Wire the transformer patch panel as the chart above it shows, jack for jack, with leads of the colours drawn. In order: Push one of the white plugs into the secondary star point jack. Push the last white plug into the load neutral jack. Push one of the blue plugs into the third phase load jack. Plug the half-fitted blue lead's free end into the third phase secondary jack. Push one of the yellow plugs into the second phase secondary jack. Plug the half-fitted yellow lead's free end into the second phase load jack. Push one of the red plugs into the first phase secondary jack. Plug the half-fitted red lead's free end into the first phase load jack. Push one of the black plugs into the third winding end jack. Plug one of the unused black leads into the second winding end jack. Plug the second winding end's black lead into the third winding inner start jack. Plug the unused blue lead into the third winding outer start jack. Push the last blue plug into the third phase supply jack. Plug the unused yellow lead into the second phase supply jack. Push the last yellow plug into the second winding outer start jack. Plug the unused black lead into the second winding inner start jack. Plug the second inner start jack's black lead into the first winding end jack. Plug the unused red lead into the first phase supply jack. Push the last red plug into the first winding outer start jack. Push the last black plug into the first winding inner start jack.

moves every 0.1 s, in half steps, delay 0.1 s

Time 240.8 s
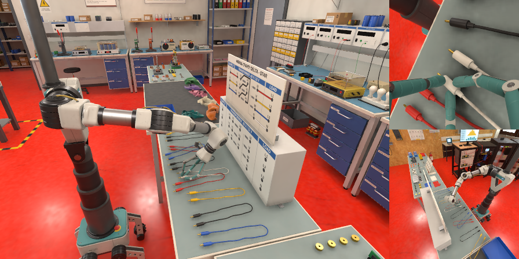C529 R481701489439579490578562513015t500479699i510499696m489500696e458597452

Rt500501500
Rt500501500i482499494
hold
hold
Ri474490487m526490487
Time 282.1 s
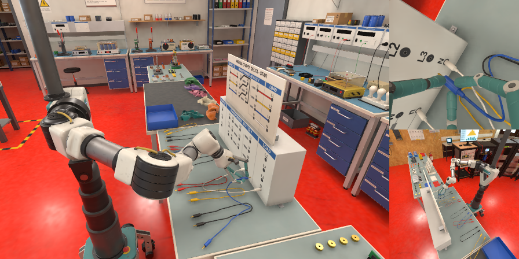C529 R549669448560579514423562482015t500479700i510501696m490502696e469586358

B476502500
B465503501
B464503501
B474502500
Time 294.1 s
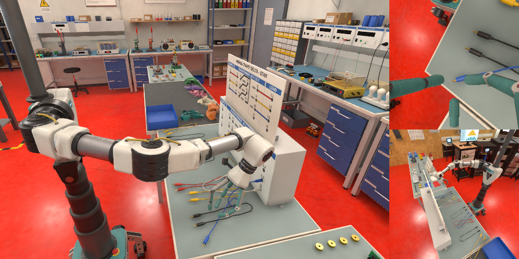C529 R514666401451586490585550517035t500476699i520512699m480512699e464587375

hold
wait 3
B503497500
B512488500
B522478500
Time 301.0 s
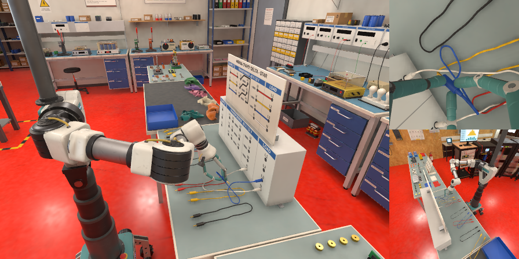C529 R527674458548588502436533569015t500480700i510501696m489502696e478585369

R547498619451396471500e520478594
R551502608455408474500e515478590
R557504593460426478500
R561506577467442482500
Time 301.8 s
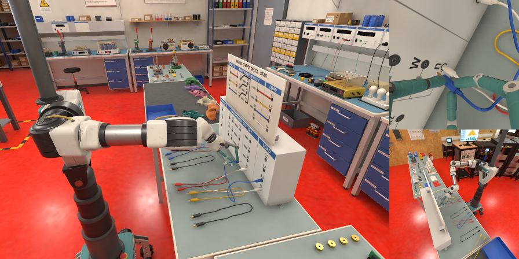C529 R546676488560579513423562486015t500480700i510501696m489502696e482580397

R530506514
hold
R503498503
hold
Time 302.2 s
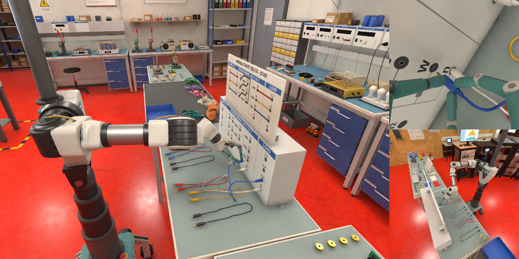C529 R551677490561578514424563483015t500480700i510501696m489502696e482582401

hold
hold
hold
R498498500
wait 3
R500496500500502500500
R504496501
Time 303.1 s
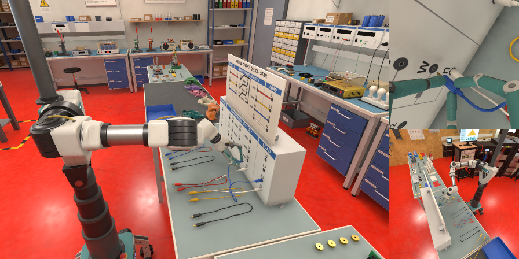C529 R552677490561578514424563483015t500480700i510501696m489502696e482582400

R508496502
R510496502500502500500
R510496502
R511496505
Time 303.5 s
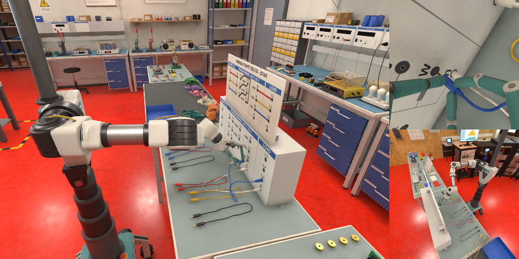C529 R553677490561578513424563484015t500480700i510501696m489502696e482582401

R513496505
R515494506
R515494506
R515494506
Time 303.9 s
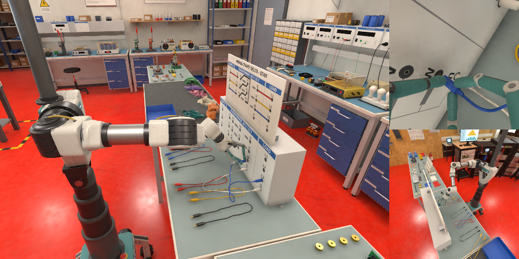C529 R556677490561578513424563484015t500480700i510502696m490503697e482582402

hold
hold
hold
hold
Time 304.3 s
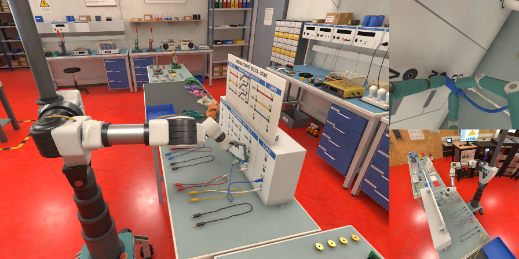C529 R557677491561578513424562484015t500480700i510503696m490505697e482583403

R500500500502500482500t500503500i505506504m495504503
R498504500507500465500t500504499i500503502m500501501
R494508500511498449500t500513495i488494496m513492495e498580468
R488510499513498439500t500520492i475486488m526485488e492604467
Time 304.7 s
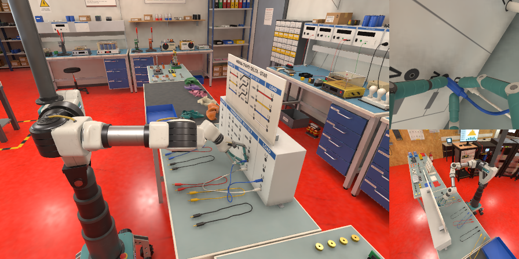C529 R558677491569571514431571485016t500484699i512507698m488507698e482585402

R482510498515498434500t500497502i504503502m497503502
R478512499517498430500t500490505i505507503m495505503e479622486
R471516499517498430500t500488505i506508503m495506503e470630497
R464520497517498432500t500497501i502503501m498503501e465626508
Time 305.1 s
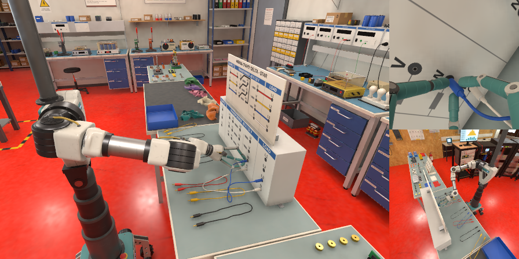C529 R557677490589541519460591491020t500484700i514508700m486508700e481601398

R464518497516498438500t500501500i500499500m500500499e462614513
R465516500511498449500t500502499i499499499m501499499e461600515
R475510500506498467500i499499499e471570509
hold
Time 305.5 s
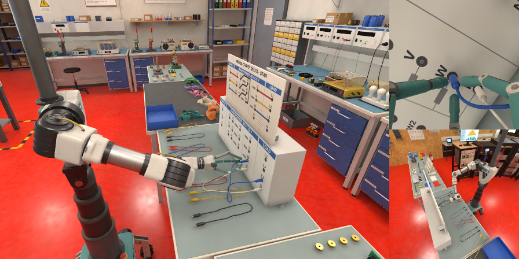C529 R553678490597509522491600498021t500483700i515509700m485509700e475620399

R494498500502500492500
hold
Rm500499500
hold
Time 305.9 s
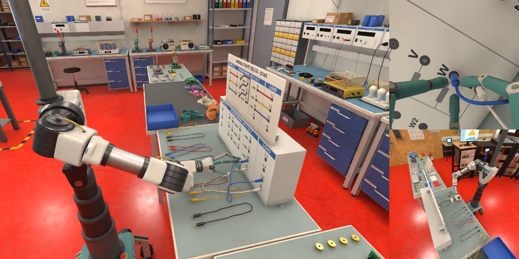C529 R552678490598504522496600499021t500484699i514508699m485509700e473625400

Rt500504500i496498500m504497500
R498498500
Rt500504500i496498500m505498500
Rt500504500i496498500m505498500
Rt500504500i496498500m504498500
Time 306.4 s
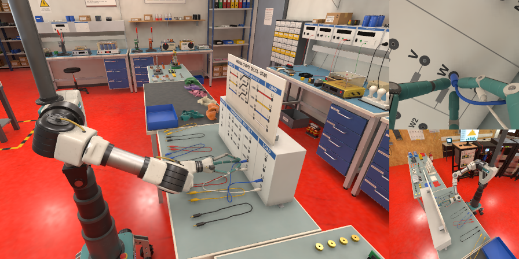C529 R552678490598504522496600499012t500488699i511506699m490506700e473625400

Rt500504500i496497500m504497500
Rt500504500i496497500m504497500
Rt500501500i501500500m501500500
Rt500505498i493496497m507496497
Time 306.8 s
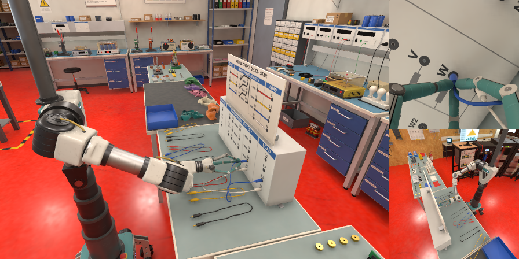C529 R552678490598504522496600499004t500492700i508504700m493504700e473625400

Rt500509497i488493495m512493495
Rt500510496i486492494m514492494
hold
R500498502t500510496
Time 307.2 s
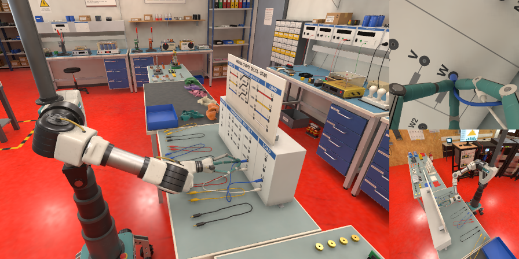C529 R552678490598504522496600499002t500493699i507504699m494504700e473625400

R500498500m514492494
R502498500i486492494
R505494503
R509492504t500511496i485491494m515491493
R517490506
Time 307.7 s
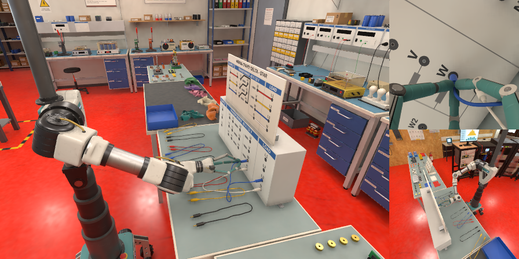C529 R552678490597504522496600499002t500493699i507504699m494504700e473625400

R523492506
R528492503
R533494502
R537492501
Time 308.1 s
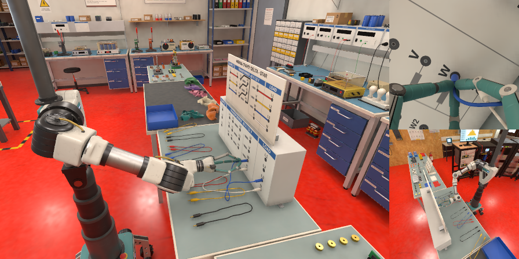C529 R553677490597504522496600499002t500494699i507504699m494504699e473625400

R533492502
R531490501
hold
hold
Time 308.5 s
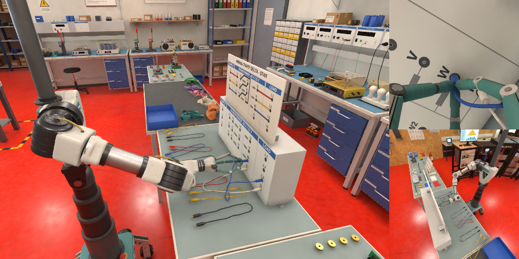C529 R555678491597504523496600499002t500495698i507505699m495505698e473624401

hold
hold
R517490498t500507498i487492495m512492496
R507490496t500497500i497498498m501498499
R496488493t500486501i508504500m490505501
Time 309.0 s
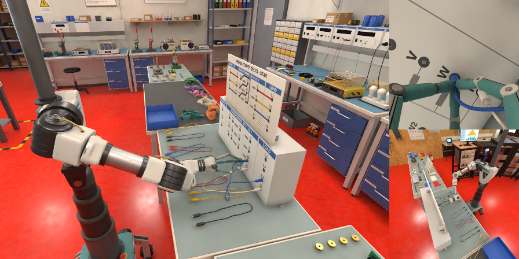C529 R555678491597505522496600499002t500495698i508505699m494504698e473624401

R480486491500500500500t500483502i513507501m486507501
R455482489499500504500t500487501i513507501m487507501e506488475
R439478487498500508500t500495500i506503500m493504500e508482469
R430464485496500516500m499501500e513470458
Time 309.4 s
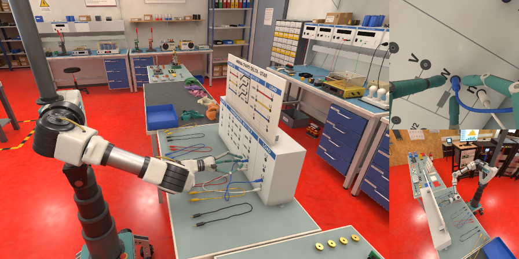C529 R553676489597505522495600499032t500477700i519511700m481511700e474624398

R422450483495500528500e514456444
R422438472497502553500m501499500e519432424
R427432463497506580500
R440442458499510597500e514412413
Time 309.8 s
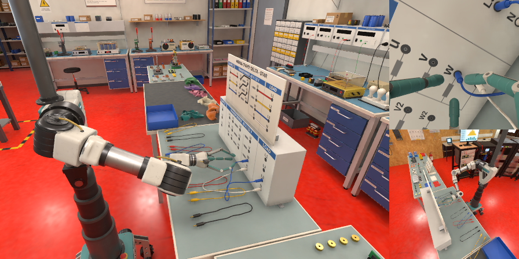C529 R541671486596520522480598497035t500476699i521512699m479512700e476617390

R451454459499512605500
R460470461502518608500
R469478459503526610500
R468486461511542606500
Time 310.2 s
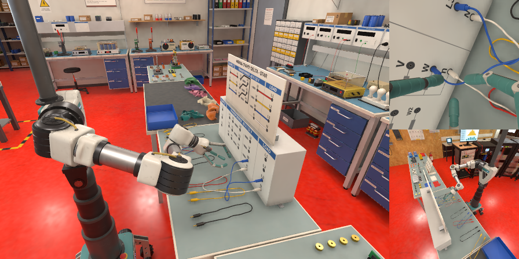C529 R532666478572568515432573500035t500476699i521512699m479512700e478602378

R471490460515562598500
R470496464515580588500
R474500465512596577500
R476504465504606565500e506496526
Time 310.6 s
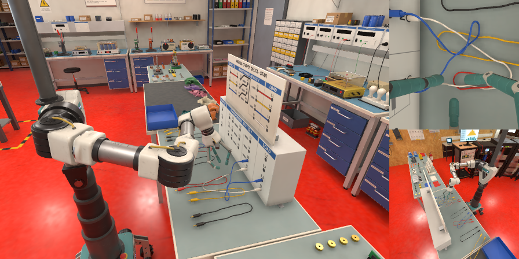C529 R526667470529596507408525529035t500476699i521512699m479512700e479594378

R478506466499610555500
R479506468491614545500
R481506468486616540500
R481508470479616536500e502504523
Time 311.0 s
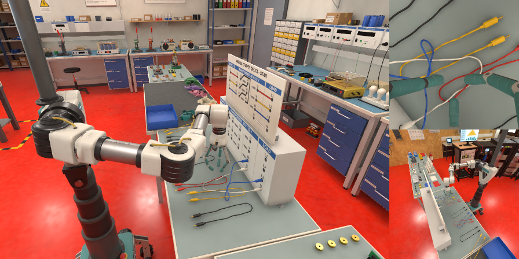C529 R520668464497600501438497579035t500476699i521512699m479512700e480594382

R481510470473616533500e502502523
R480510472468616529500e502502523
R482510473463616524500e502506523
R482510473460616521500e502502517
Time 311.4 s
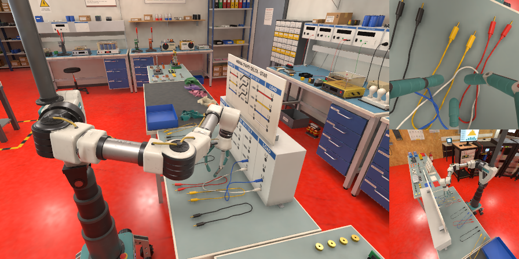C529 R516669459477597497500503600035t500476699i521512699m479512700e481595385

R482510473454614517500
R482510473451612517500
R482510475449608514500
R483510477451598513500
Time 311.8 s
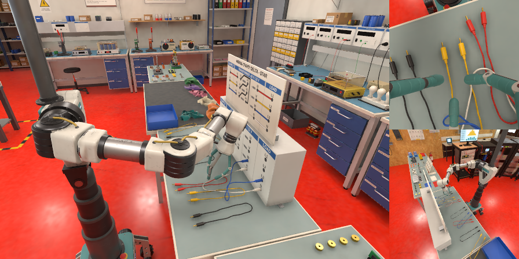C529 R513671454462592494558529577035t500476699i521512699m479512700e481595388

R486508480456586510500
R489506485463568507500e500500510
R490502489472550505500e502492509
R493500494481530501500e502494509
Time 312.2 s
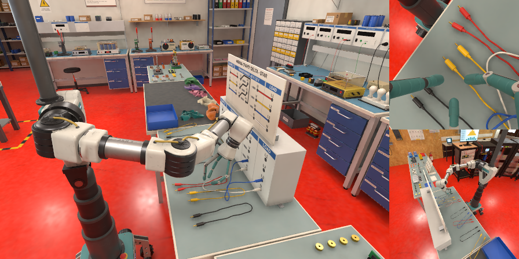C529 R510673451453588493583547530035t500476699i521512699m479512700e481596390

R495498497
R496498499496506499500
hold
hold
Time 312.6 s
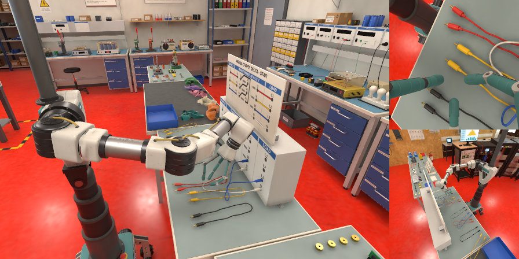C529 R509673450451587492586550514035t500476699i521512699m479512700e481595390

hold
R482518498499500506500t500503500i498499500m503498500
R466542496497500512500t500506499i493496498m507496498
R450564494498502516500t500519494i476486491m524486491
R444574494498502518500t500502500i498499500m503499500
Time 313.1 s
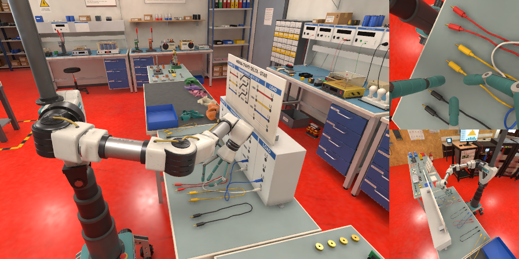C529 R507676449449585492584552514028t500480699i518510699m483510699e481597390

R442576492498502516500t500493502i508505503m492505503
R446576493497500514500t500490503
R458570496i504503502
R468562496499500504500
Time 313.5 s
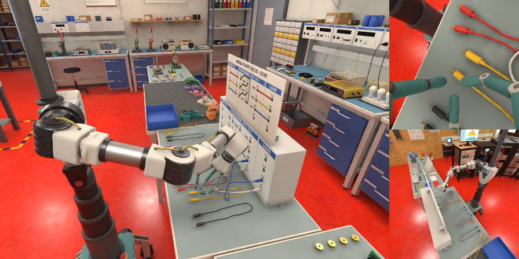C529 R498688448441580491579560512026t500480699i516510699m484509699e480605390

R480550499e496522507
R486542499
R492534500500500500500
R494526500
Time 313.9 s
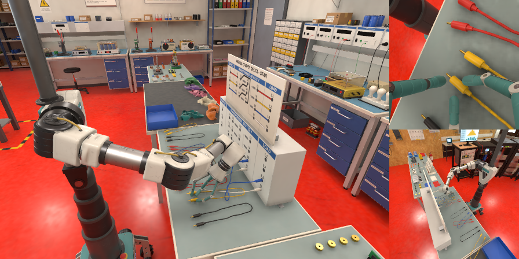C529 R494697447439579490578561512028t500480699i517510700m483510699e478610390

R496516501
hold
hold
Ri502504501m499503501
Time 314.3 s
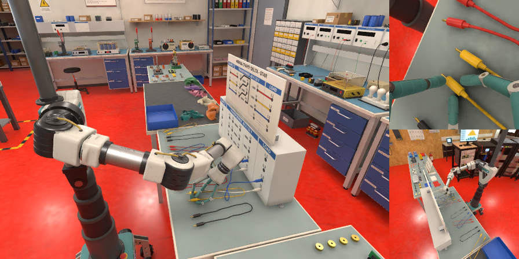C529 R494700447439579490578562512025t500480699i516507699m483508698e478611391

hold
Ri503505501m499504502
Ri474487489m525488490
Rm526487489
hold
Ri482499493m519498493
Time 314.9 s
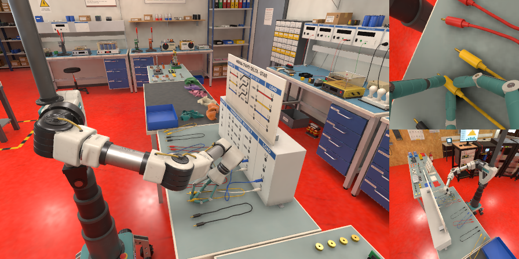C529 R494701447439579490578562512015t500479699i510499696m489500696e478612392

Ri482501494m519500494
Rt500500501
Rt500501500
Rm519498493
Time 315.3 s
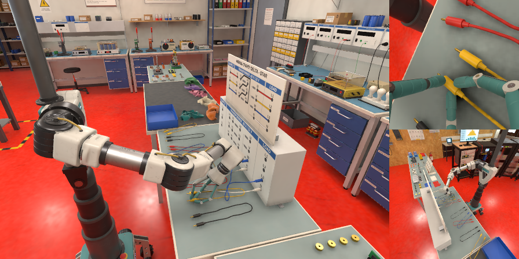C529 R494701447439579490578562512015t500479700i510500696m489501696e478611391

Rm519497493
hold
hold
R499478504503498497500
R502456507506494493500
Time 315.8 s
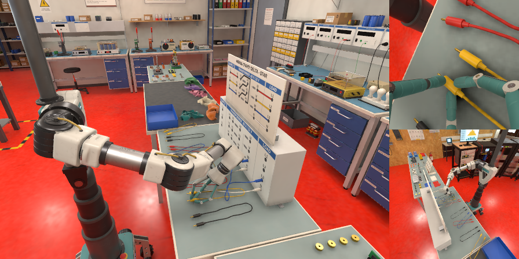C529 R494701447439579490578562512015t500480699i510501696m489501696e478611391

R509430515515486483500
R515416522522474470500
R525408533532458454500
R531406543538444439500
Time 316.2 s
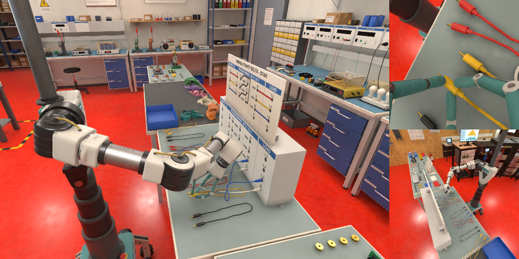C529 R496693449446584492581554521015t500479699i510501696m489501696e479606386

R537410550538430429500e496442433
R540416553534420422500
R540426555525412424500
R540436555516404428500
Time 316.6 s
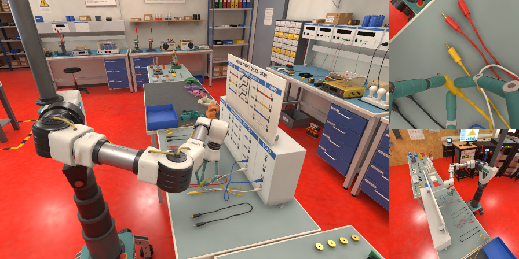C529 R505680456483599498580515558015t500479699i510501696m489501696e479597375

R540446555506398434500
R538454553495394439500e502476499
R537460548483392444500e506470510
R538464547473392450500
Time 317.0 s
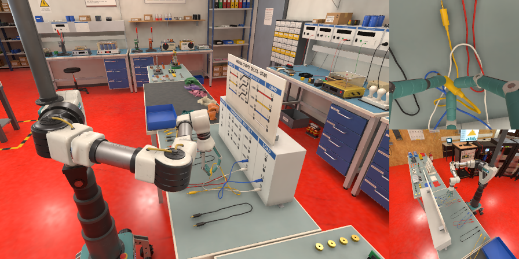C529 R514671465521598506536487592015t500479699i510501696m489501696e478593372

R536468546466392454500
R536472544461392459500
R535476540454392462500
R535480540449392465500e507460529
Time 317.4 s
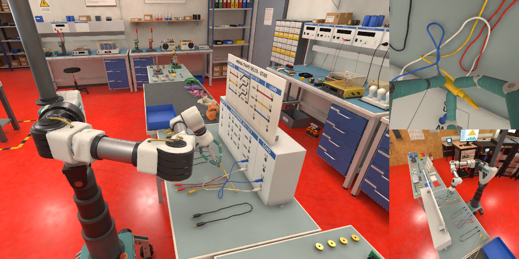C529 R522665473542590510474502596015t500479699i510501696m489501696e480588376

R538482538445394466500e507450537
R542482539440396467500
R548486541438400466500
R554490540438406468500
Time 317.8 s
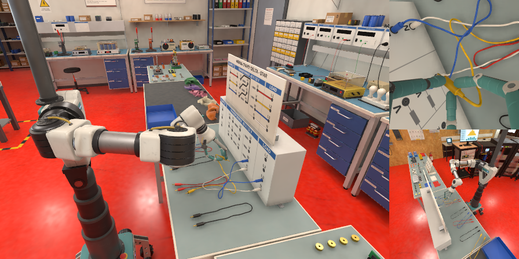C529 R530662479552584512428536560015t500479699i510501696m489501696e481580382

R561496538443418471500
R565498537451430475500
R565504531464448481500
R562504526475462485500
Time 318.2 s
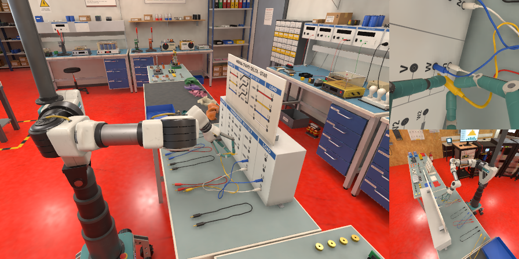C529 R540661486560579513420560505015t500479699i510501696m489501696e482575391

R553508517484478490500
R544508515491488494500
R529506509
hold
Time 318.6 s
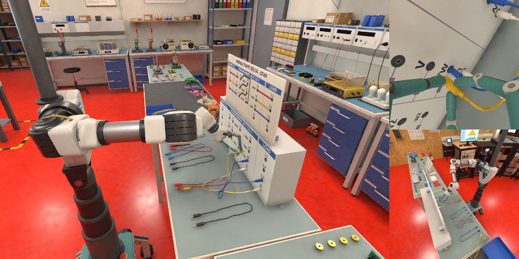C529 R550662489562577514425564484015t500479699i510501696m489501696e482575396

R503498503
R498496501500498500500
hold
hold
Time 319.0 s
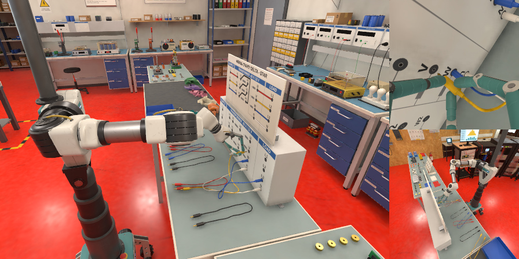C529 R552663490563577514425564483015t500479699i510501696m489501696e482575397

hold
R501496502499502504500
R507494504499504506500
R511494505
